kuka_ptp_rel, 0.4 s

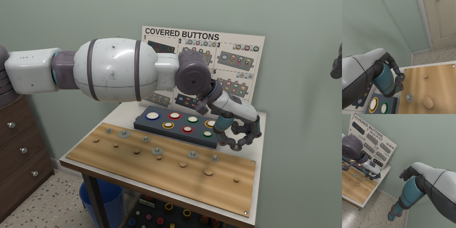R joints 32 119 22 112 -77 62 -146, 662 -413 326, 0 0 -100, 100 0 0, 119, tips 21 -14 152, 30 130 154, 6 130 155. L joints 130 10 -94 79 90 -46 6, 807 -263 55, 3 -7 -100, -43 90 -7, 0, tips 24 -43 133, 28 -69 136, 9 -54 85. Torso joints 276. Camera 283 -259 486, 78 28 -55, 34 -94 -1

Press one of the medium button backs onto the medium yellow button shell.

R: PTP_REL {A1 0.41, A2 -0.14, A3 -0.02, A4 0.07, A5 0.05, A6 0.24, A7 -0.05}
L: PTP_REL {A1 -3.29, A2 -0.65, A3 5.95, A4 -14.53, A5 11.44, A6 -6.95, A7 -25.53}
L: GRIP(0.2)
L: SET_middle({middle_x 0.0, middle_y 0.0, middle_z -3.2})
SET_torso({t1 -1.2})
